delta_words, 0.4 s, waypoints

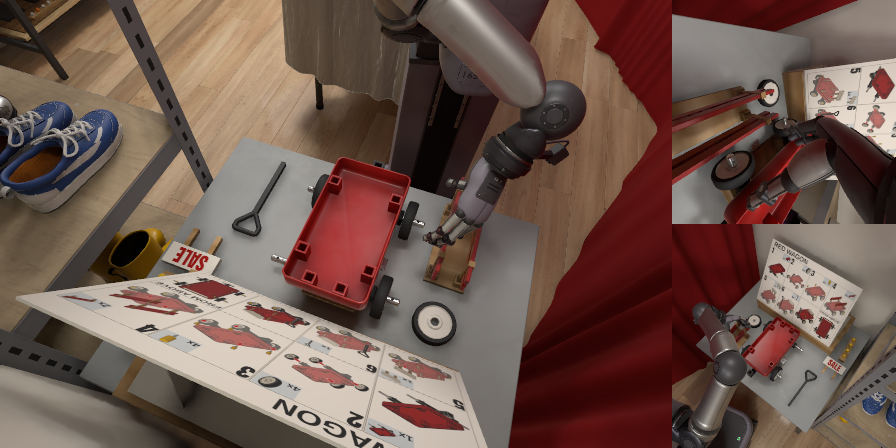R 168 511 328, -42 84 35, -27 25 -93, 81, tips 12 -11 103, 18 89 104, 3 89 106, -11 90 102. Base. Camera 653, 0 86 51, 100 0 0

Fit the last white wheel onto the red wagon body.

R left 2 down 1 near 2 tipaway 0t500500500i500500500m500500500r500500500 B531468594
